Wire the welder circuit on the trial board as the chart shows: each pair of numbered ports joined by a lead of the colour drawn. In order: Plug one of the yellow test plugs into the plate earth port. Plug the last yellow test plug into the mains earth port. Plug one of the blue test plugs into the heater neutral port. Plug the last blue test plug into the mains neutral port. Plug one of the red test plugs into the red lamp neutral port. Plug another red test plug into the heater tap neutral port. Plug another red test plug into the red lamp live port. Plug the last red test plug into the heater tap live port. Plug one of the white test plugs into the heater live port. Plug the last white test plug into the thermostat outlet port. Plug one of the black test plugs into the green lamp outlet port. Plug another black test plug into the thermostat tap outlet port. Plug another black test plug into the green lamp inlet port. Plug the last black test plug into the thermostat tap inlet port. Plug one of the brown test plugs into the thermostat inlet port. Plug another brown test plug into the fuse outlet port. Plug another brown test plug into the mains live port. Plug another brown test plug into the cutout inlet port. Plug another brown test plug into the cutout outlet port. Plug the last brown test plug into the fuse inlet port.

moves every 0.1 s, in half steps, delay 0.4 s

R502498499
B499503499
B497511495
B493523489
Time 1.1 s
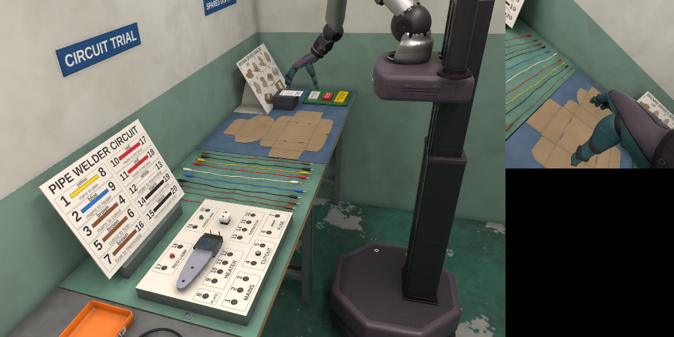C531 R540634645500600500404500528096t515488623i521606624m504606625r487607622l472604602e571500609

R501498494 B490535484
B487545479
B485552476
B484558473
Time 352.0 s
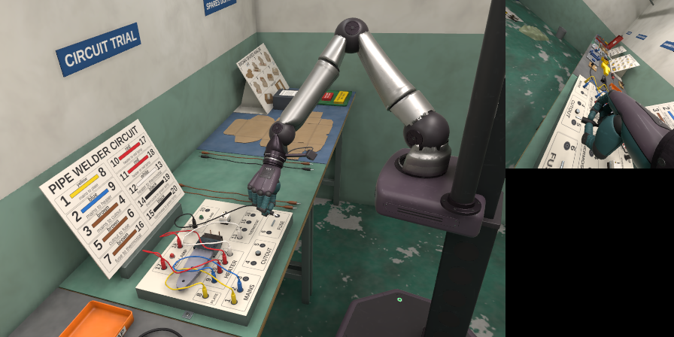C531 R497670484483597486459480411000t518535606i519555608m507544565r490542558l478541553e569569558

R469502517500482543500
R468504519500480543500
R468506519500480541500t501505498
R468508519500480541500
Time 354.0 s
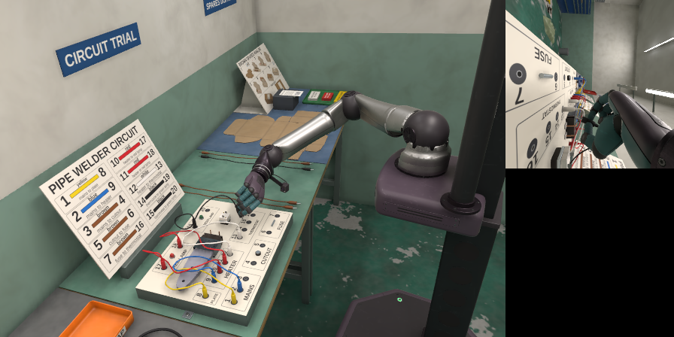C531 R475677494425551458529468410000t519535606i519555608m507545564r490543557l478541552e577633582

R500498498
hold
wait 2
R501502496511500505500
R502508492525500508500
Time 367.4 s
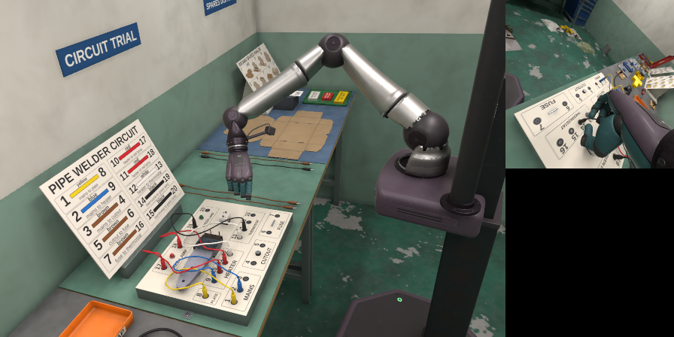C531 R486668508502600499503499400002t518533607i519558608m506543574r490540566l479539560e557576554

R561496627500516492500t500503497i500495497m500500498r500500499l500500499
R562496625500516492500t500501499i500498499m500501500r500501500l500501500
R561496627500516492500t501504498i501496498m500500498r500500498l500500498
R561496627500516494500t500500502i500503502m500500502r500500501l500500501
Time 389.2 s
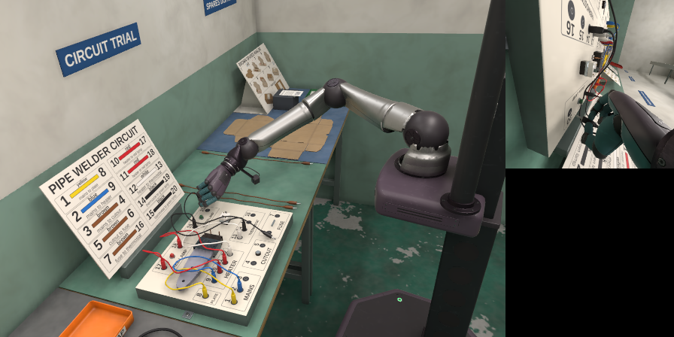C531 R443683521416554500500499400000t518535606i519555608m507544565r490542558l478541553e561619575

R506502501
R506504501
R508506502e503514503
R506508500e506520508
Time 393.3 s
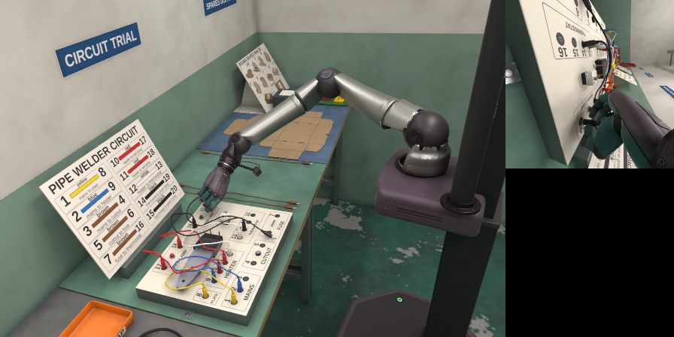C531 R448689522435576500500500400011t517529607i518565607m506545572r490541562l479540558e555607568

hold
R500496500500502492500
R498492500498506477500
R496488499497510462500
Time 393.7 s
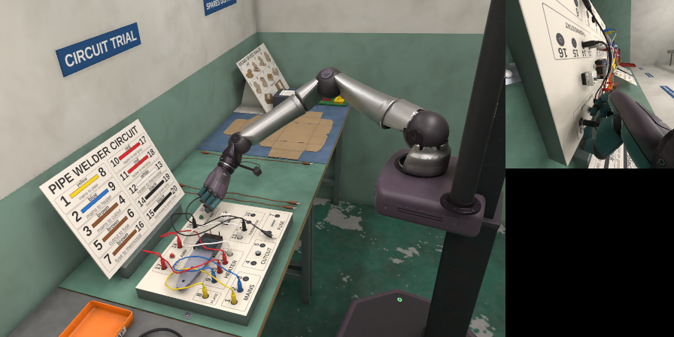C531 R448689521435576500500500400012t517528606i518566607m506543575r490540567l479539559e555607568

R497484497497512454500m500500499r499500500
R496482499496512451500
R494482499496512451500r500500499
R494482500496512451500
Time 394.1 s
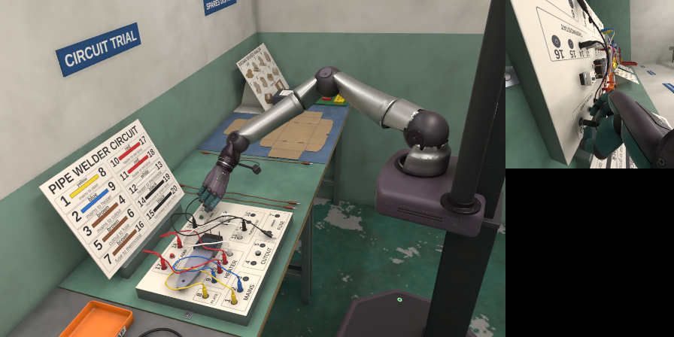C531 R448688522443582500497499400012t517528607i518566607m506543575r490540569l479539559e552604565

R494484499496512451500r501500498
R496484501496512451500
R496486501496510450500
R498488501498508458500
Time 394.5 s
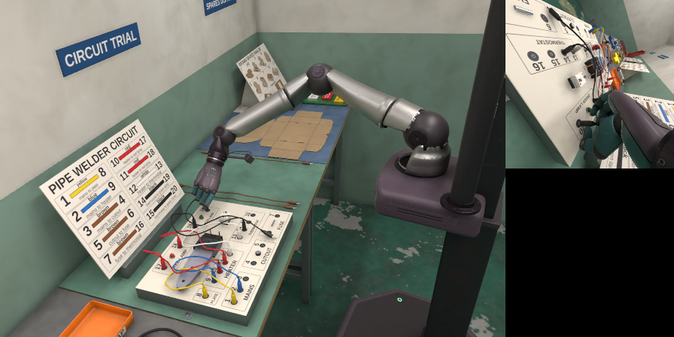C531 R448686521468595501490498401012t517528607i518566607m506544574r490540568l479539559e543599555

hold
hold
hold
hold
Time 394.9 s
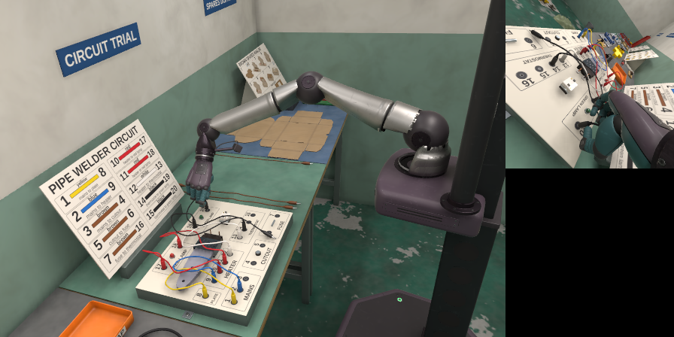C531 R448684521495600500483499401012t517528607i518566607m506544574r491540567l479539559e535605545

hold
R500498500t500505500i500496501
R497500503
Ri500495500
R500500502i501494500
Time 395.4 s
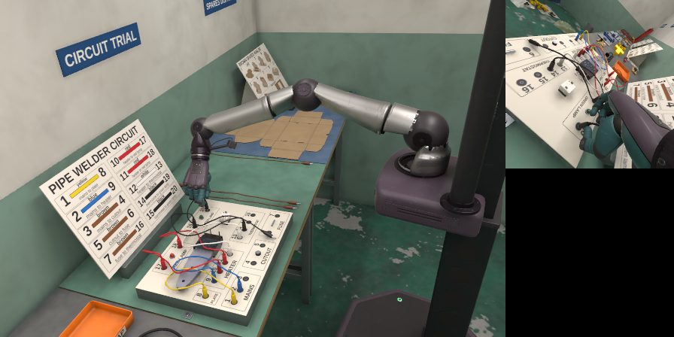C531 R448684521500600500482500402012t517528607i518566607m506543574r491540567l479539559e533606543

Rt500501500i501494500
Rt500502500i501494500
Rt500503500i500494500
Rt500503500i500494499
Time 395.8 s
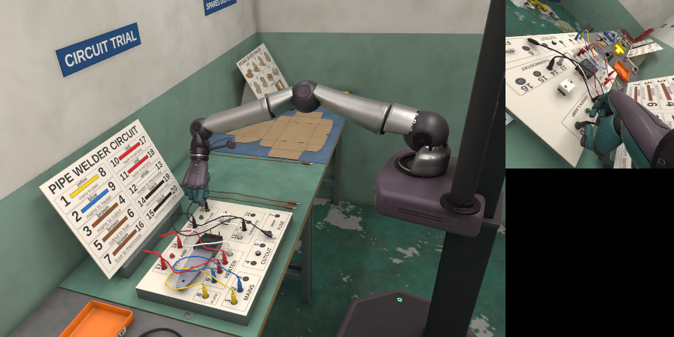C531 R447684522500600500483500402004t517533607i518560608m506543574r491540567l479539559e533607542

R508500500t500501500i501494499
R513502499t500499499i500499499
R515506500t501505497i501494496m500500499r500501498l500500499
R510510500t501511495i502490494m500500497r500500497l500500497
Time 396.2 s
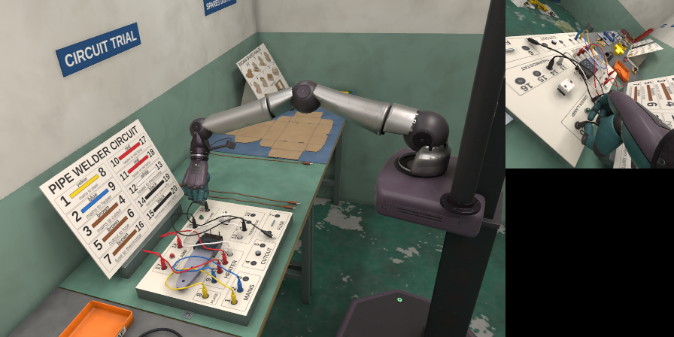C531 R447684522499600500483500402000t517535607i519553609m506543574r491540567l479539559e533607542

R504512501t502514493i503488492m500500497l501500497
R498514501m500500497r500500497
R498516500m500500497r500500497l501501498
R501514496m500500497l500500498
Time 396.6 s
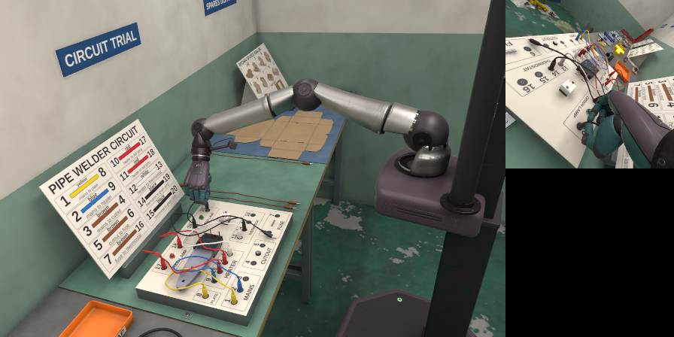C531 R448685521499600500483500402000t517535606i519552608m506543573r491540565l479539558e534606543

R507514496m500500497r499500497l500500498
R511514499m500500497l500500498
R512516503m500500497r500500497l500501498
R509516506
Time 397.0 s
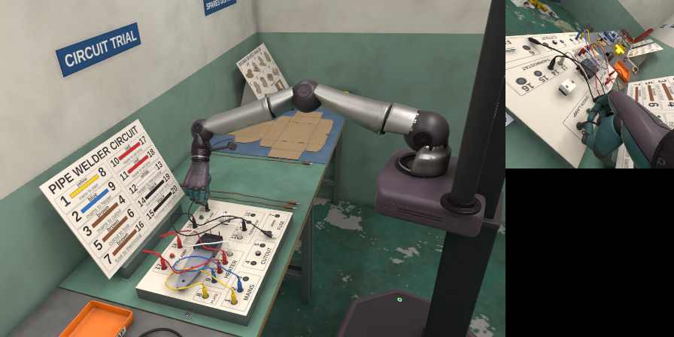C531 R448685521499600500482500402000t518535606i519552608m506544569r491540561l479540555e533607542

R504514507m500500497r500501498l500501498
R502512507
R501510504
R502510500m500501499r500501499l500501499
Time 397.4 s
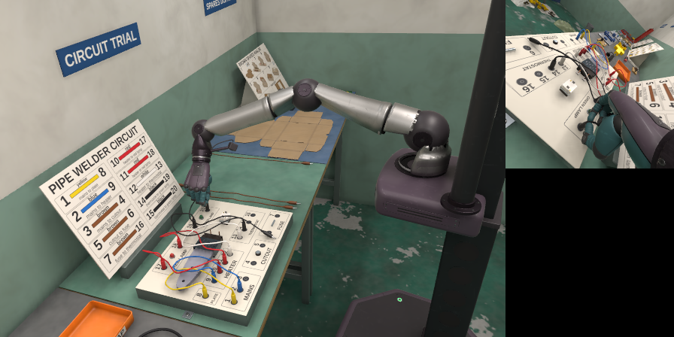C531 R448686521499600500482500402000t518535606i519552607m506544566r490540558l479540553e534607543

hold
hold
Rr499502499
hold
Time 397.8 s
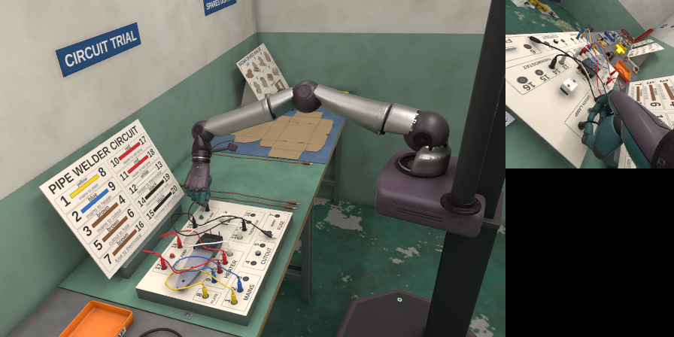C531 R448686521499600500483500402000t518535606i519552607m506544563r490541557l478541551e533608543

hold
R504506501t501511495i502490494m500500501r500500501l500500501
R504502501t501504498i501499497m500500502r500499504
Rt500496501i499510500m500500506r500498508l501498505
R504500501t500493501i498513501m500500508r500499506l501497507
Rt500491501i498512501m500500508r500500503
R504496501t500496500m499500508r500500502l500499504
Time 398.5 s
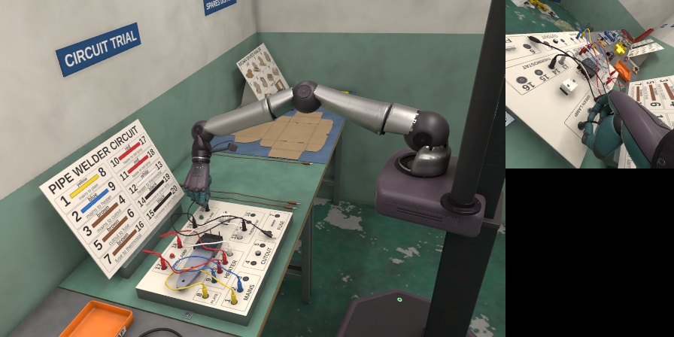C531 R448686521499600500482500402000t518535606i519552608m506545563r490543556l478542551e533608543

R504488501i500501500m499499508r500500502
R504474501
R502456500m500500504r500499501
R500440500m500500502r500499501
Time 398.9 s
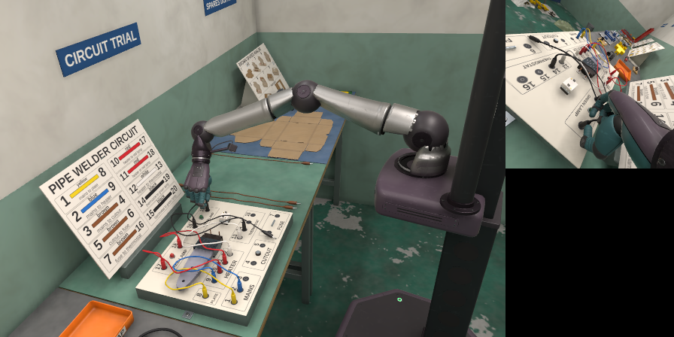C531 R448687521500600500483500402012t518528606i518565608m506545571r490541563l478539558e533607543

R500430500m500500499
R502430500m500500497
R502438500m500500496
R502452500m500500498
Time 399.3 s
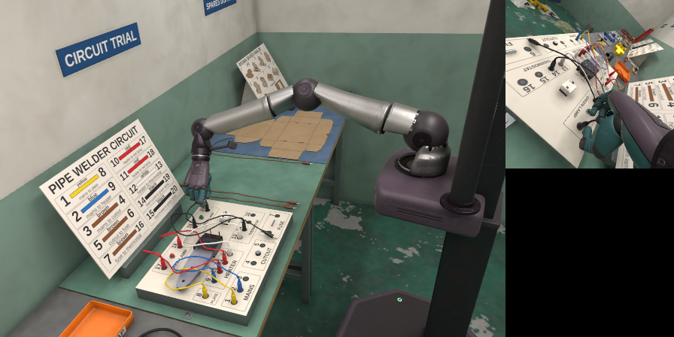C531 R448682521500600500483500402011t518528606i518566608m506543578r490541565l478539559e534604543

R502468500m500500499
hold
hold
hold
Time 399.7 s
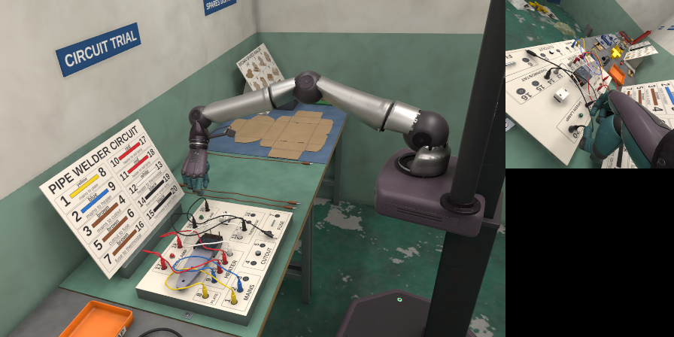C531 R448672521499600500483500402011t518528606i518565608m506543575r490540566l478539559e535599542

hold
hold
R515498491499508498500t500501500i500499500
R529500483497516495500
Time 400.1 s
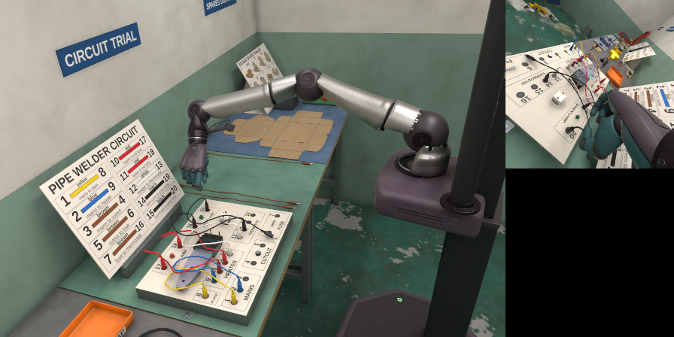C531 R448669521500600500483500402011t518528606i518565608m506543575r490540566l478539559e535598542

R548498471496526493500
R564500460494534490500
R573498454492538490500
R579500450491540487500
R578500451491542487500
R579500450493542488500
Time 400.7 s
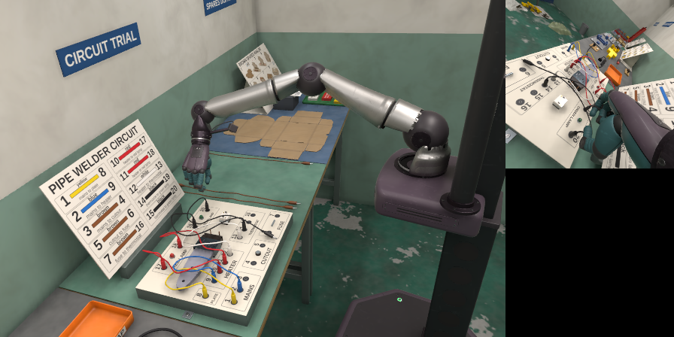C531 R452669518502600498473499404010t518529606i518565608m506543575r490540566l478539559e541590546

R576500451493542488500
R578500451493542488500
R578502451493542488500
R579506450493540488500
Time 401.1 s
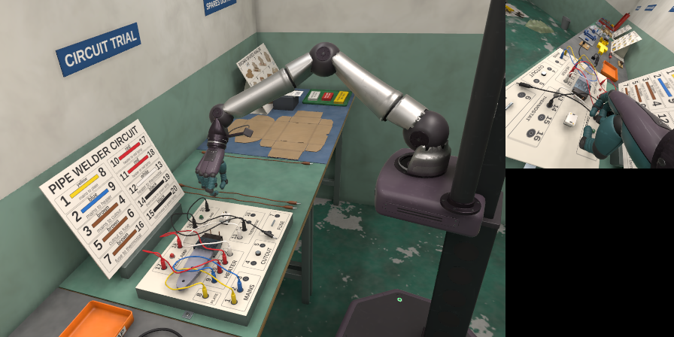C531 R465669510508599492451497413010t518529606i518565608m506543575r490540566l478539559e550578548

R577518449492536490500
R573534454494528492500
R561548462495518495500
R551556469
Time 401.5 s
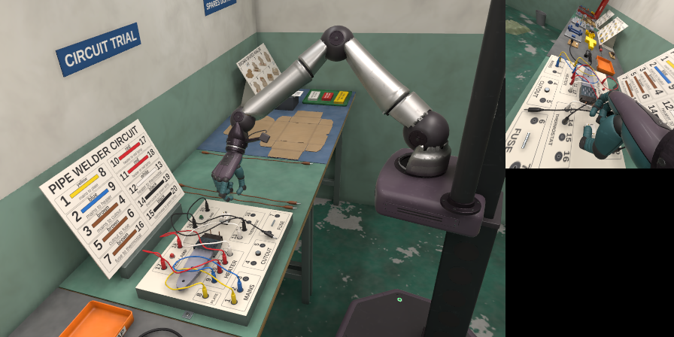C531 R477670501513598486432498427010t518529606i518565608m506543575r490540566l478539559e558568547

R537552476
R527542482
R517524490
hold
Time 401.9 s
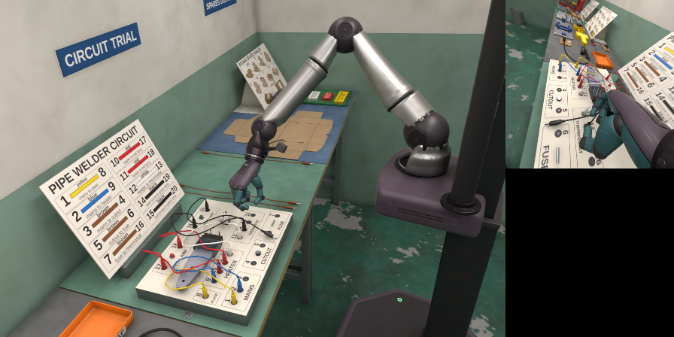C531 R489675493514597481421499439010t518529606i518565608m506543575r490540566l478539559e560567548

hold
hold
R505500497500494500500
R506502493499486498500
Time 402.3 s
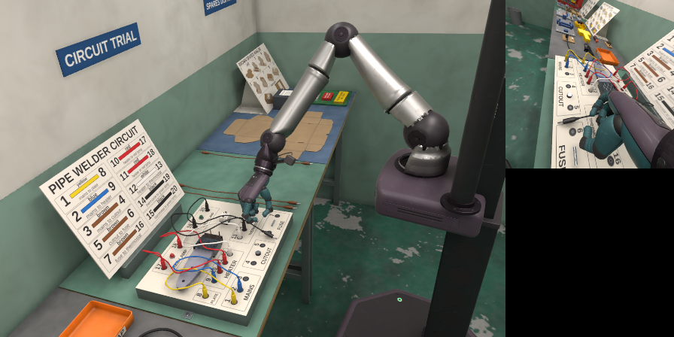C531 R493682490515597480421500439010t518529606i518565608m506543575r490540566l478539559e559570550

R509506488497476495500
R510508484497466495500
R513508481495460495500
R513508481495458495500e469526492
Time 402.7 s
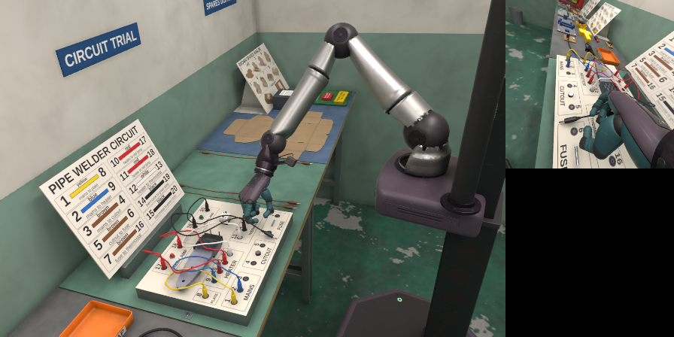C531 R493682490515597481423500437010t518529606i518565608m506543575r490540566l478539559e558570550

R514508479495458495500
R513508481496460493500
R514512479496460493500
R511518482495464495500
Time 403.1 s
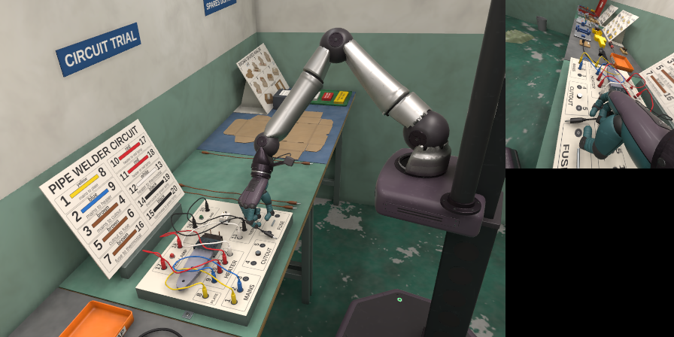C531 R495684487522596482437500422010t518529606i518565608m506543575r490540566l478539559e554574550

R508524485497472497500
R506526493499484498500
R505522497
R504518499
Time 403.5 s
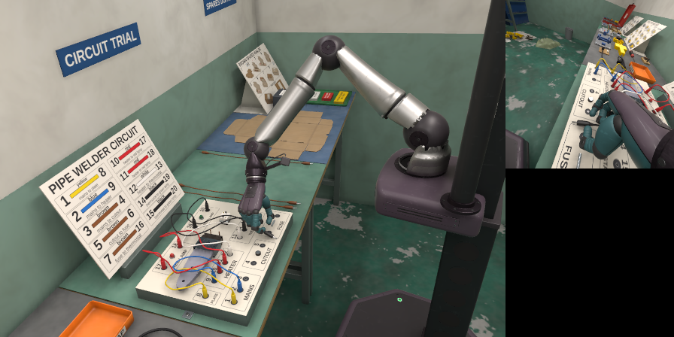C531 R497686484530594486457500410010t518529606i518565608m506543575r490540566l478539559e549579548

R502510500
hold
hold
hold
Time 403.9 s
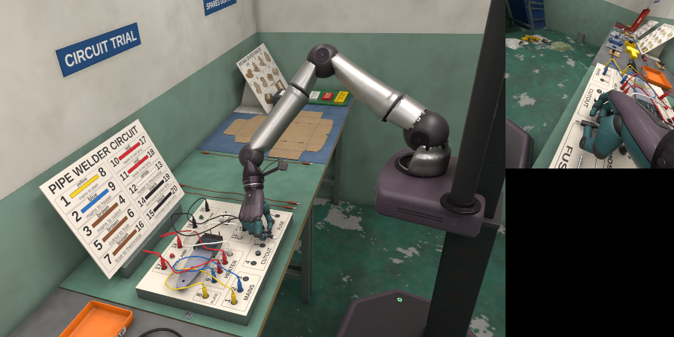C531 R498690483532594487463500407010t518529606i518565608m506543575r490540566l478539559e545583547

Rt499504500i500495500
hold
Rt500504500i501495500
Ri500495500
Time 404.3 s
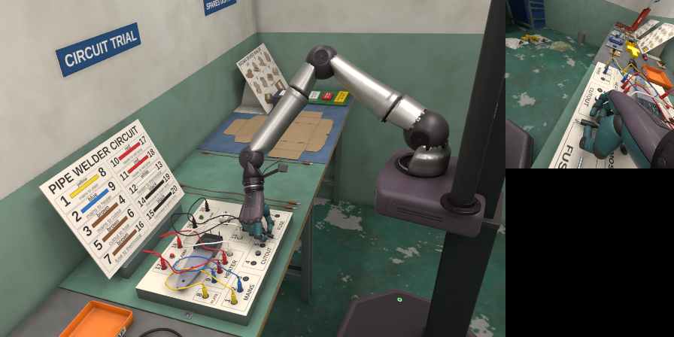C531 R497691483532594487463500407010t518529606i518565608m506543575r490540566l478539559e545584547

Rt500502500i500495500
Rt500502500i501495500
Rt500503500i501494499
Rt500499500i500497499
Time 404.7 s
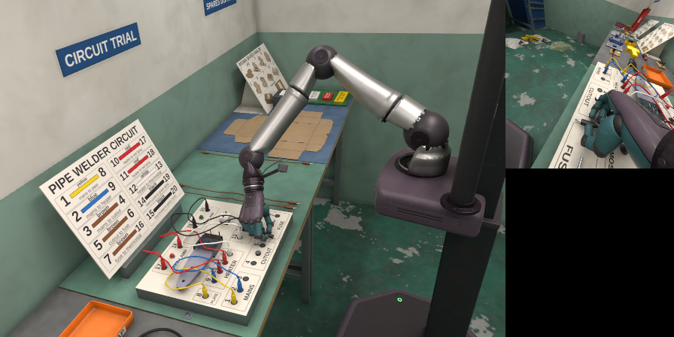C531 R497691483532594487463500407003t518534606i518559608m506543574r490540566l478539559e545584547

Rt500502498i500496498m500500499
Rt501506496i501493496m500500497r500500497l501501498
Rt501509495i502492495m500500497l501501497
R502494500i502491495m500500497r500500497
